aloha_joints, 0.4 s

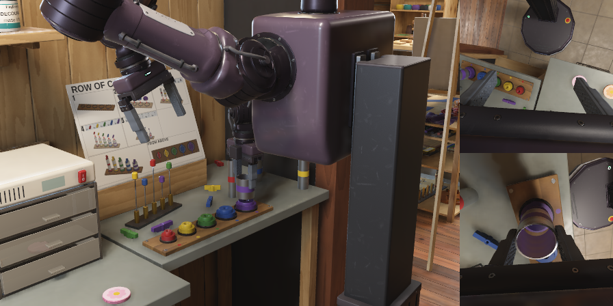R joints 91 53 -115 110 -67 -8 69, 413 -233 94, -1 0 -100, -97 23 1, 52. L joints 154 63 -130 133 -78 52 160, 297 200 370, -26 -27 -93, -8 96 -26, 110. Torso joints 877. Base. Camera -532 1008 654, 60 -75 -29, -78 -63 -1
[2.688, 1.108, -2.264, 2.324, -1.353, 0.908, 2.797, 1.00, 1.585, 0.921, -2.006, 1.921, -1.168, -0.131, 1.199, 0.47, 0.877, 0.000, 0.000, 0.000]

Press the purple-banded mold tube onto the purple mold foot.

[2.688, 1.108, -2.264, 2.324, -1.353, 0.908, 2.797, 1.00, 1.571, 0.914, -2.012, 1.917, -1.156, -0.151, 1.201, 0.39, 0.877, 0.000, 0.000, 0.000]
